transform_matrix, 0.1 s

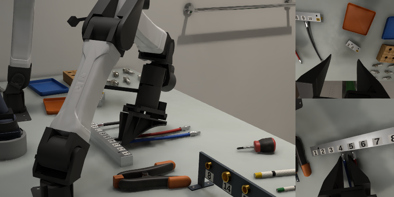R 271 -67 821, -30 -23 -93, -9 97 -21, 19. L 311 242 955, 0 2 -100, 4 100 2, 75. Camera -97 -1124 1278, 36 88 -30, 93 -37 2
right matrix: -0.951 -0.091 -0.297 0.271 -0.021 0.973 -0.230 -0.067 0.309 -0.213 -0.927 0.821; gripper: 0.019
left matrix: -0.999 0.037 -0.002 0.311 0.037 0.999 0.016 0.242 0.003 0.016 -1.000 0.955; gripper: 0.075

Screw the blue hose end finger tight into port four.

right matrix: -0.945 -0.104 -0.309 0.270 -0.062 0.988 -0.143 -0.066 0.320 -0.116 -0.940 0.821; gripper: 0.025
left matrix: -0.999 0.036 -0.002 0.311 0.036 0.999 0.015 0.242 0.002 0.015 -1.000 0.955
